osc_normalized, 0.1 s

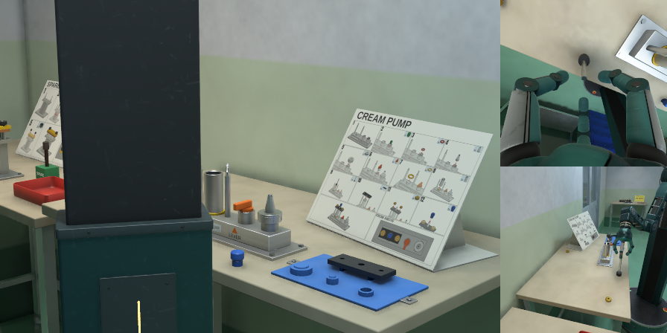R 517 -36 1007, 0 0 -100, -90 -44 0, 54, tips 0 -36 153, 30 18 153, -30 17 153. Base. Camera -1322 74 1397, 95 -21 -22, -21 -98 0

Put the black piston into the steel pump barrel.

[0.001, 0.000, -0.046, 0.000, 0.000, 0.000, 0.38, 0.000, 0.038, 0.000, -0.035, -0.019, 0.000, 0.030, -0.022, 0.000, 0.000, 0.000, 0.000]
